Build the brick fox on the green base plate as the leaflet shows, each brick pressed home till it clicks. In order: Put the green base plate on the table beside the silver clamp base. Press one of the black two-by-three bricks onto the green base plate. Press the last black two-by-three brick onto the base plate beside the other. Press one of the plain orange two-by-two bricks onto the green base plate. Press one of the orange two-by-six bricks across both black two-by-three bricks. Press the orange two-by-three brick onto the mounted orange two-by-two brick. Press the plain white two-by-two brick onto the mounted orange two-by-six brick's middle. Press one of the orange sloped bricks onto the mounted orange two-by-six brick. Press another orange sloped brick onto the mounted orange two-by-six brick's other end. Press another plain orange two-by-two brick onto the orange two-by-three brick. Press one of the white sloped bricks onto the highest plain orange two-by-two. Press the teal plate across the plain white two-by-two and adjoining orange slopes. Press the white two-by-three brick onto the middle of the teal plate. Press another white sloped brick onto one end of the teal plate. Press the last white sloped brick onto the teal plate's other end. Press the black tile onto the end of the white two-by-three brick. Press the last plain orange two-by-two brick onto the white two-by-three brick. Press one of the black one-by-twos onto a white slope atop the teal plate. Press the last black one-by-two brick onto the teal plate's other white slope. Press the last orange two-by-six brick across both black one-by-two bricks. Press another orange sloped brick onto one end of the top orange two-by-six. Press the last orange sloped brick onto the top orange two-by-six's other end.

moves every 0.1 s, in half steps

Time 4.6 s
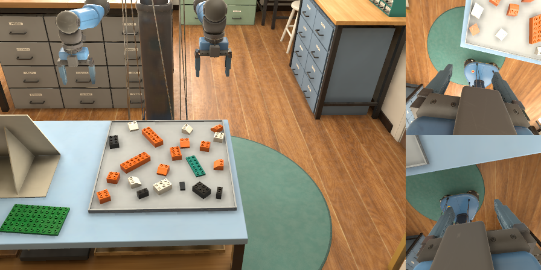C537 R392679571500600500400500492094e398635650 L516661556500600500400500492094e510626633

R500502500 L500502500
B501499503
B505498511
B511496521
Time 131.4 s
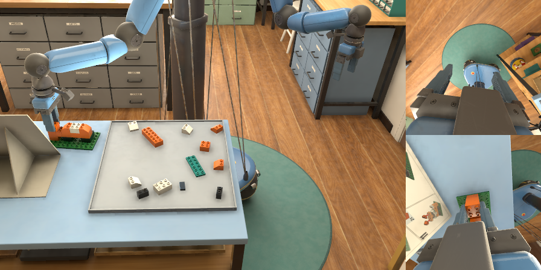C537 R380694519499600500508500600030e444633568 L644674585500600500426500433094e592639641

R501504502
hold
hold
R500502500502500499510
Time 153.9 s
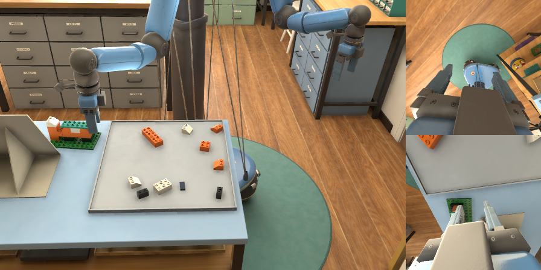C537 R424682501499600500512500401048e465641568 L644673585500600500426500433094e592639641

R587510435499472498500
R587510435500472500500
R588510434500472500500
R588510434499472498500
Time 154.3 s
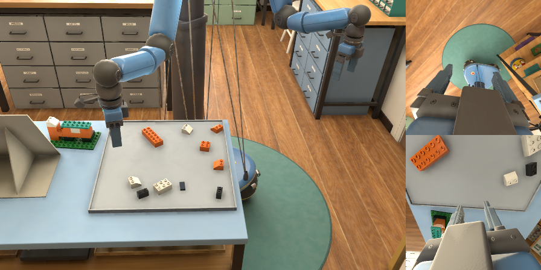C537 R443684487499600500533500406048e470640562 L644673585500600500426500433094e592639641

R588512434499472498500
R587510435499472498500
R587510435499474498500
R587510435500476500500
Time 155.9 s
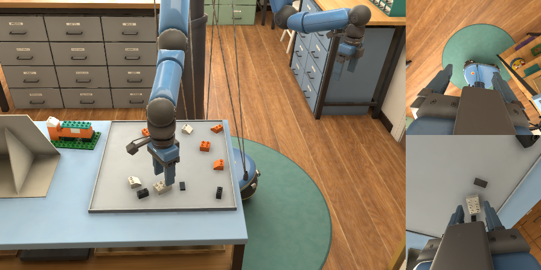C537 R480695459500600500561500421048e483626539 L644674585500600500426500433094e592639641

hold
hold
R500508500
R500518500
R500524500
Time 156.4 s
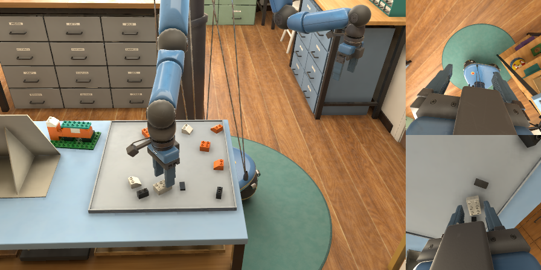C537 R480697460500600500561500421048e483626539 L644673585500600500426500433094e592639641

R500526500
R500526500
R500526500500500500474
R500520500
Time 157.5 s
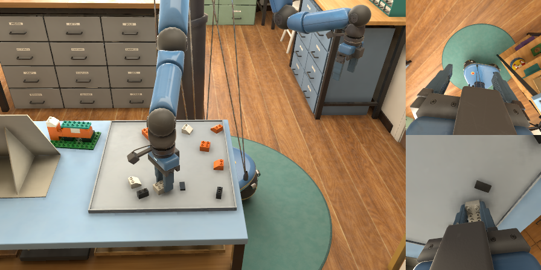C537 R480703460500600500561500421030e483624537 L644673585500600500426500433094e592639641

hold
R500484500
R498464501
R488452508500504500500
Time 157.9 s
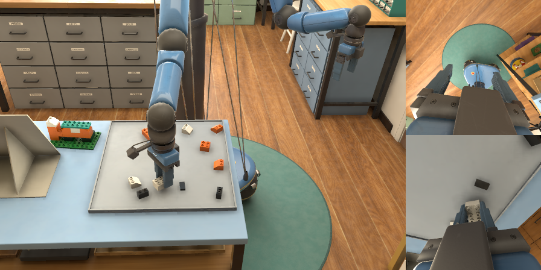C537 R480698460500600499561500420030e483626538 L644674585500600500426500433094e592639641

R474448518500514500500
R452456536500532500500
R431466552502548499500
R420478557502560499500
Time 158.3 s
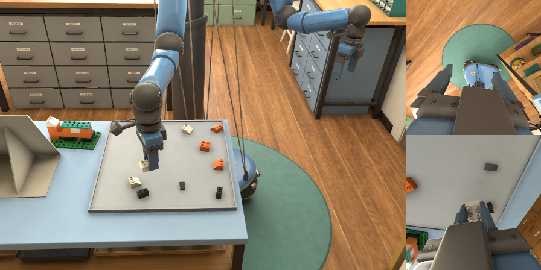C537 R468688469500600499536499407030e479632547 L644674585500600500426500433094e592639641

R420486557503566501500
R425490557503568501500
R427490553501568502500
R430490550500568500500
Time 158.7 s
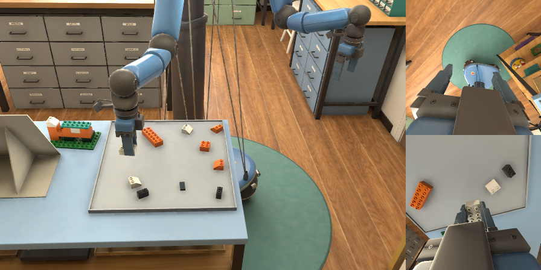C537 R451685481500600499485499401030e474637556 L644673585500600500426500433094e592639641

R434490548500568500500
R434490548503568501500
R434490548503568501500
R434490548500568500500
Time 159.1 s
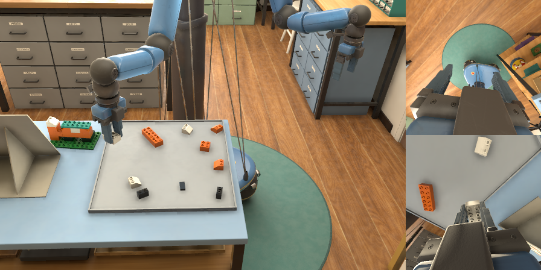C537 R437682491500600500437500422030e469640562 L644673585500600500426500433094e593639641

R433490551500568500500
R431490552500566500500
R429488552501566502500
R425486554501568502500
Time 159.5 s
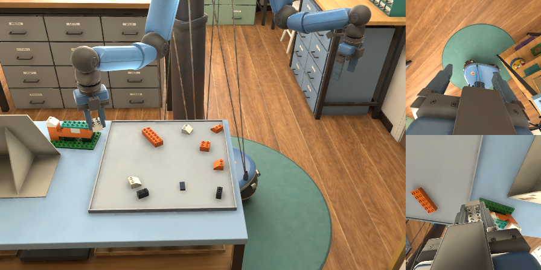C537 R421679503500600500407500464030e465641567 L644673585500600500426500433094e592639641

R422488556500566500500
R419494558500560500500
R420500557500552500500
R440516546501532502500
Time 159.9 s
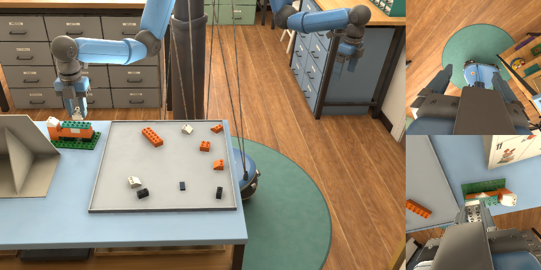C537 R404678515500600499400500506030e459640571 L644673585500600500426500433094e592639641

R460528530
R480528514
R495518503
R500512500500500500500
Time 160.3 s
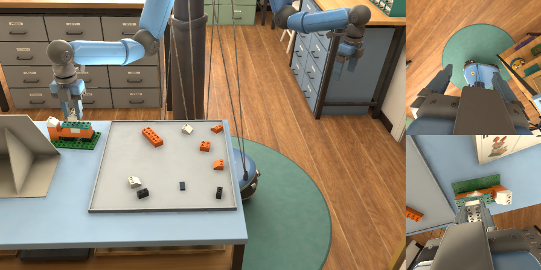C537 R400683518500600500400500507030e457640573 L644673585500600500426500433094e592639641

R500508500
R500504500
hold
hold
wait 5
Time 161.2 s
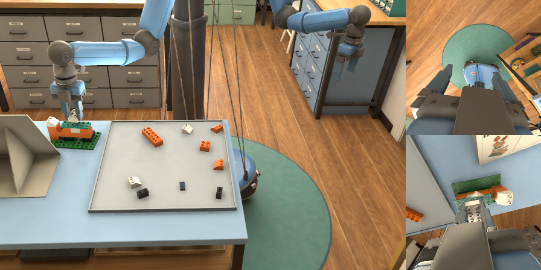C537 R400683518500600500400500507030e457640573 L644673585500600500426500433094e592639641

R500512500
R502520499
R502520499
R500514500
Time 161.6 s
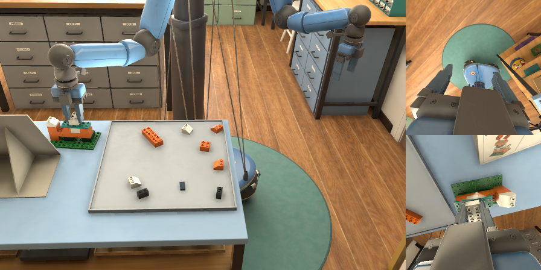C537 R401686518500600500400500507030e458641573 L644673585500600500426500433094e592639641

R500516500
R500518500
R500520500
R500522500
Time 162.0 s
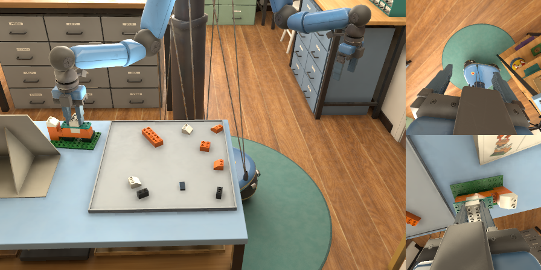C537 R401688518499600500400499507030e458641573 L644674585500600500426500433094e592639641

hold
hold
R500512500
R500506500
R500504500
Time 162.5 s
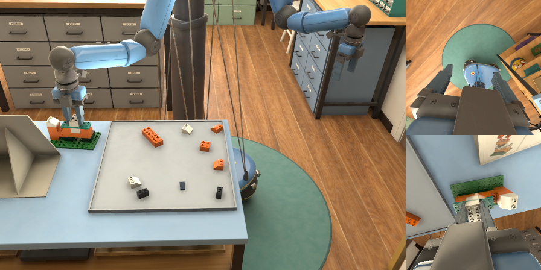C537 R401688518500600500400500507030e458641573 L644674585500600500426500433094e592639641

hold
hold
R501504502500500500510
R501504502502500499509
hold
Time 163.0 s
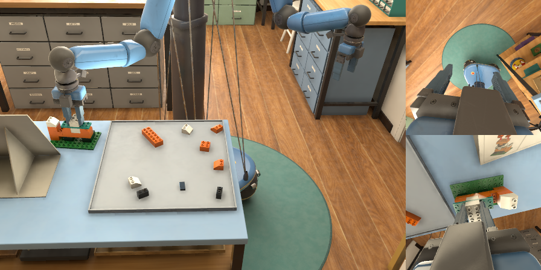C537 R401688518500600500400500507030e458641573 L644673585500600500426500433094e592639641

hold
hold
hold
R498498501
R498480501
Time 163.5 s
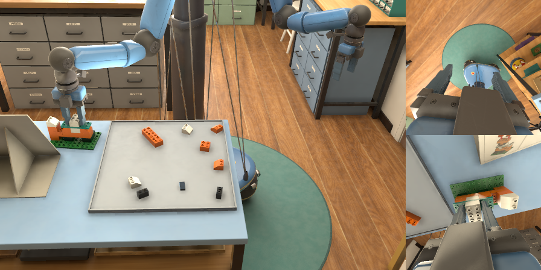C537 R401688518500600501400500507039e458641573 L644673585500600500426500433094e592639641

R502464496498500501508
R516458481500506500500
R535460466500512500500
R552472449500522500500
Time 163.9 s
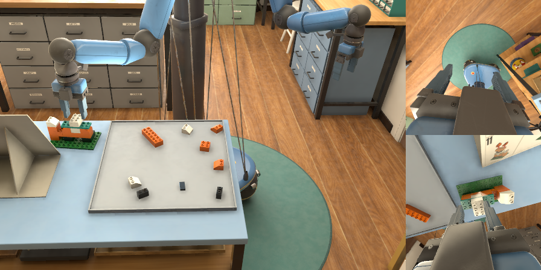C537 R404679514500600500401500512047e458640571 L644673585500600500426500433094e592639641

R563488437500532500500
R565502436500536500500
R563512440499536498500
R560514442499536498500
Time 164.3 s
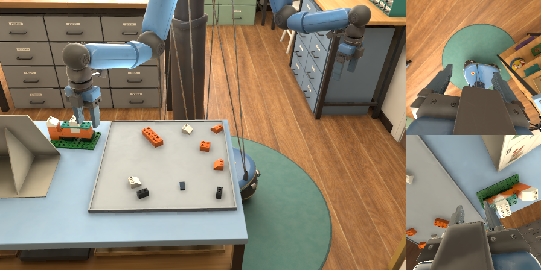C537 R419678501500600500407499537047e462639565 L644674585500600500426500433094e592639641

R556514444499538498500
R555516445500538500500
R555516445500536500500
R556514444499536498500
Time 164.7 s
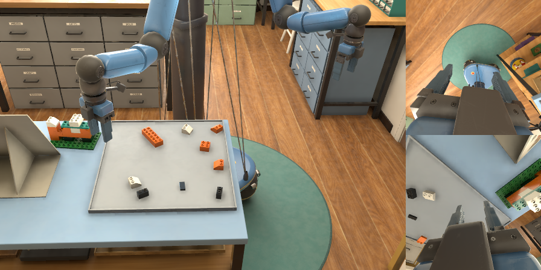C537 R431681488500600501421499562047e465637559 L644673585500600500426500433094e592639641

R558516443499536498500
R561516441498536501500
R564518439498536501500
R567524435499534498500
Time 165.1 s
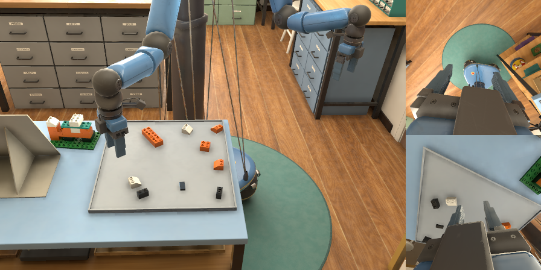C537 R445684475500600500442499581047e469633551 L644673585500600500426500433094e592639641

R567532435499530498500
R552540449500520500500
R534542465
R516534481497502499500
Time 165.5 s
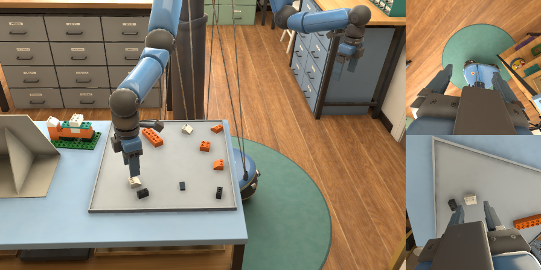C537 R456692464500600501455499589047e473627541 L644674585500600500426500433094e592639641

R504520495
R498510501
R498506501
R500506500
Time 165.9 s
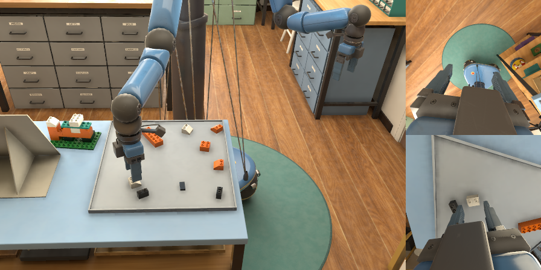C537 R457695463500600500455500589047e473627541 L644673585500600500426500433094e592639641

hold
hold
hold
R500508500
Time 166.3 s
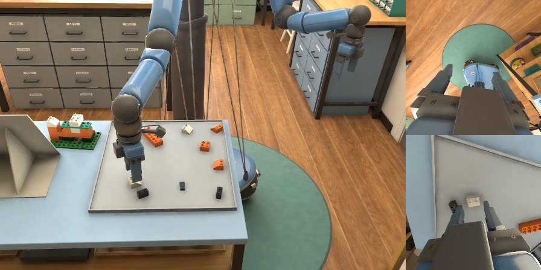C537 R457695463500600500455500589047e473627541 L644674585500600500426500433094e592639641

R500516500
R500524500
R500526500
R500528500
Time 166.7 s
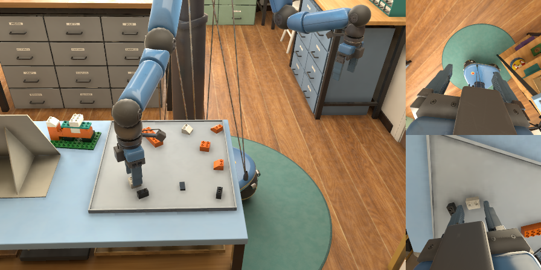C537 R457699463500600500455500589047e473626540 L644673585500600500426500433094e592639641

R500526500500500500474
R500520500
R499512498
hold
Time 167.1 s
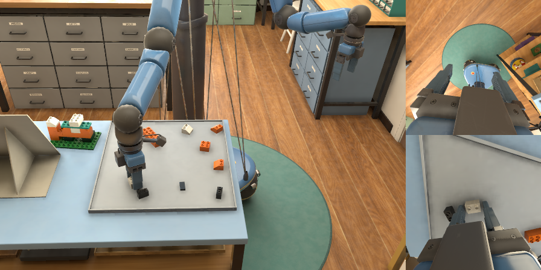C537 R457703463500600500455500589036e473625539 L644673585500600500426500433094e592639641

hold
R500502500500500500490
R500502500500500500490
R499502498500500500490
hold
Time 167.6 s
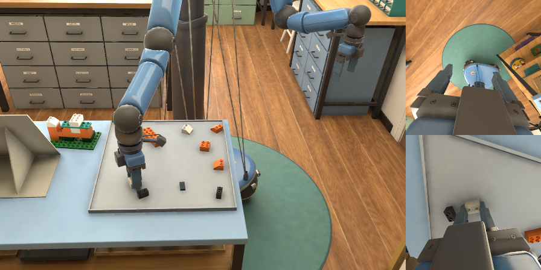C537 R457703463500600500455500589030e473625539 L644673585500600500426500433094e592639641

hold
hold
R500484500
R498464501
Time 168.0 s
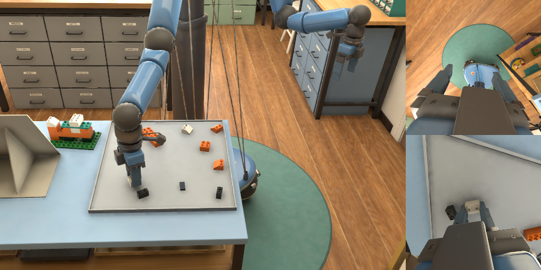C537 R457700463500600500455500589030e473625539 L644673585500600500426500433094e592639641

R492452510500502500500
R481448522500506500500
R462450543502510499500
R446458562502516499500
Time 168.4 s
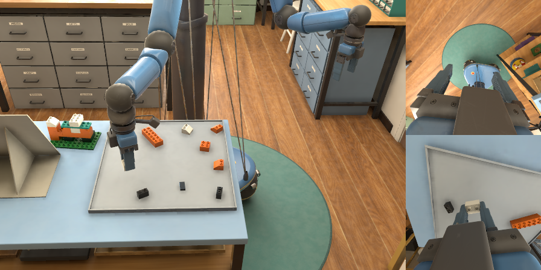C537 R451689470500600500460501592030e472631546 L644674585500600500426500433094e592639641

R437470570500520500500
R433476575501522502500
R431478577503524501500
R433480575502526499500
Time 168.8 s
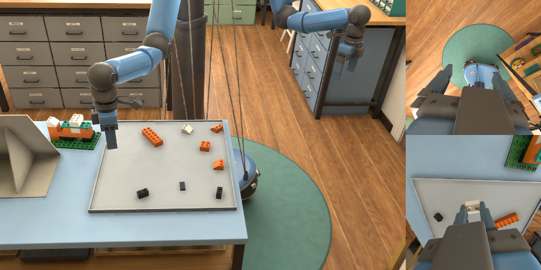C537 R436683486500600499477501597030e468637558 L644673585500600500426500433094e592639641

R433480575502528499500
R433478575503526501500
R433478575501524502500
R433480575501524502500
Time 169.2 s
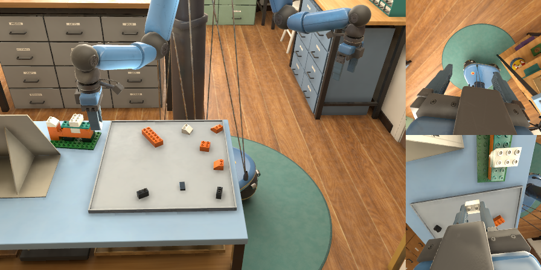C537 R422677503500600499496501600030e465640567 L644673585500600500426500433094e592639641

R435488574502522499500
R437496570502518499500
R451510556501510502500
R469522536501504502500
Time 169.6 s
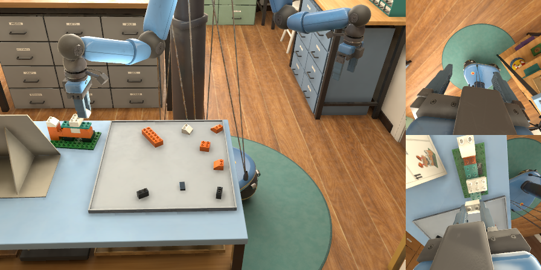C537 R410677516500600500507500600030e462642573 L644673585500600500426500433094e592639641

R484524516
R495518503
R500512500
R500508500
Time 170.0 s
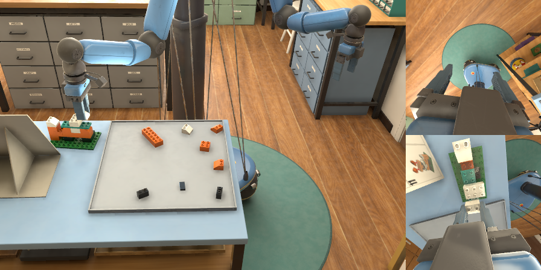C537 R409680517500600500507500600030e462642574 L644674585500600500426500433094e592639641

hold
R500502500
hold
hold
R503512501
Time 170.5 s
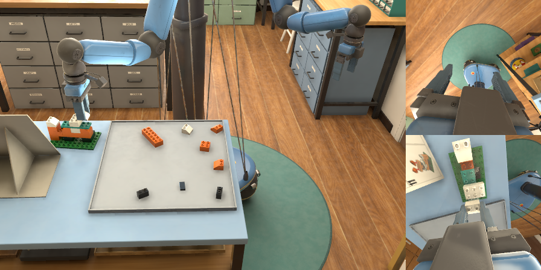C537 R409681517500600500507500600030e462642574 L644673585500600500426500433094e592639641

R503522501
R501522502
R500516500
R497514499
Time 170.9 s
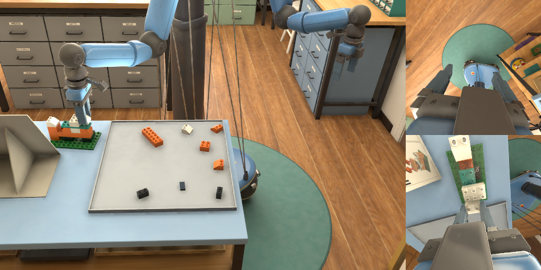C537 R409685518500600500507500600030e462643575 L644673585500600500426500433094e592639641

R497512499
R498512501
R500512500
R500516500
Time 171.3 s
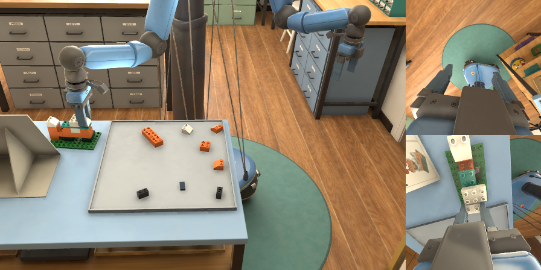C537 R409687517500600500507500600030e462643575 L644673585500600500426500433094e592639641

R500518500
R500520500
R500520500
hold
hold
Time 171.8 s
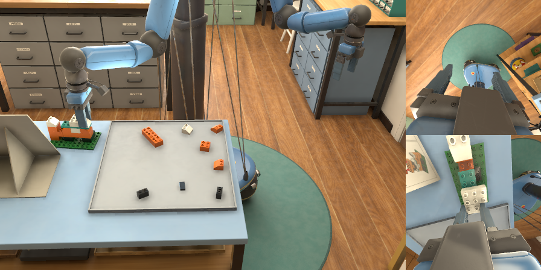C537 R409688518500600500507500600030e462643575 L644674585500600500426500433094e592639641

R500510500
R500504500
hold
hold
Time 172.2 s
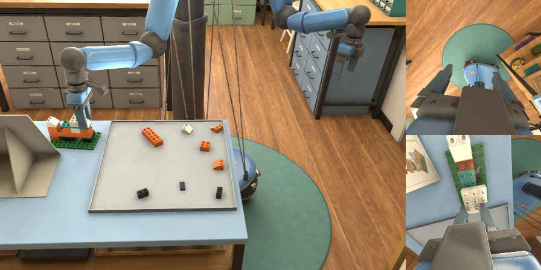C537 R409688517500600500507500600030e463643575 L644674585500600500426500433094e592639641

hold
R500504500500500500510
R500504500500500500509
hold
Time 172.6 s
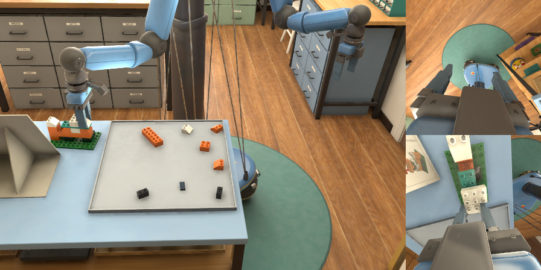C537 R409688518500600500507500600040e463643575 L644673585500600500426500433094e592639641

hold
R500498500
R500482500
R503464501500500500507
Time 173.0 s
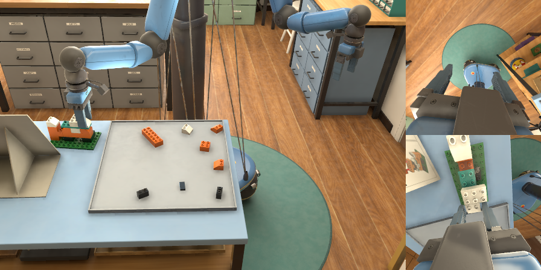C537 R409686518500600500507500600040e463643575 L644673585500600500426500433094e592639641

R518458505500502500500
R539464507
R560484510500504500500
R576506511500508500500
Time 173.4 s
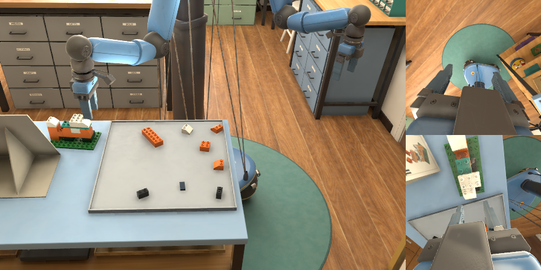C537 R417679519500600500509500600047e467644577 L644673585500600500426500433094e592639641

R590518514500510500500
R598518515500512500500
R602516517501512497500
R602514517501514497500
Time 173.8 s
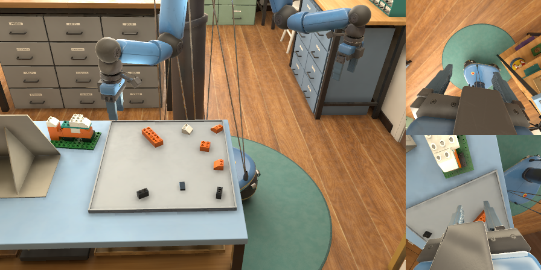C537 R438682522500600500518500598047e478648587 L644673585500600500426500433094e592639641

R601510516500514500500
R601508516500514500500
R603506516499514498500
R603506516499514498500
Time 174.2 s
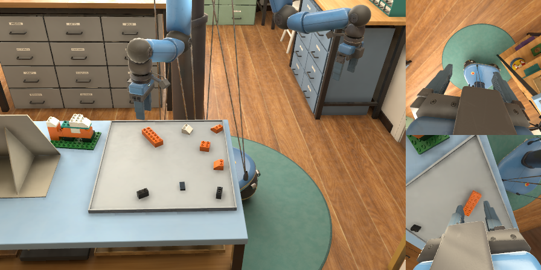C537 R461683526499600500528500596047e485649599 L644673585500600500426500433094e592639641

R603510516501512497500
R601516516501512497500
R600524514499512498500
R595532515499508498500
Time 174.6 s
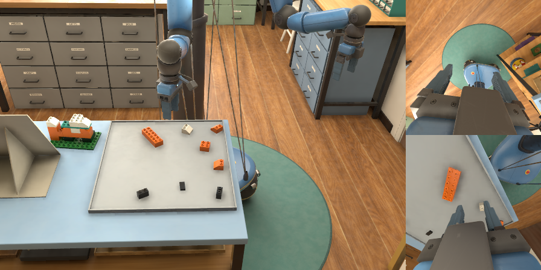C537 R483686529499600500537501593047e485649607 L644673585500600500426500433094e592639641

R573540510501504497500
R548544506
R524534503
R507522500
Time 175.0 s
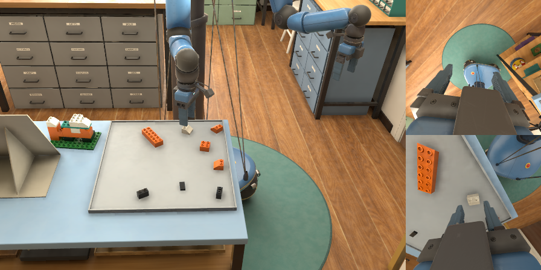C537 R495693531500600500539500592047e483648610 L644673585500600500426500433094e592639641

R500514500
R500508500500500500500
hold
hold
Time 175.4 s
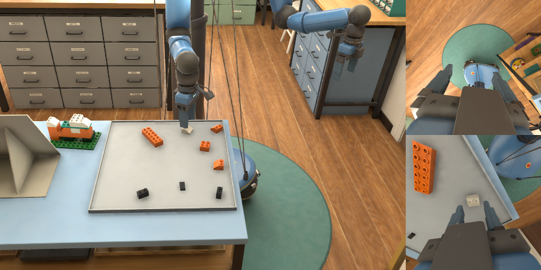C537 R495695531500600500539500592047e483648610 L644673585500600500426500433094e592639641

hold
R498510501
R498518501
R499524503
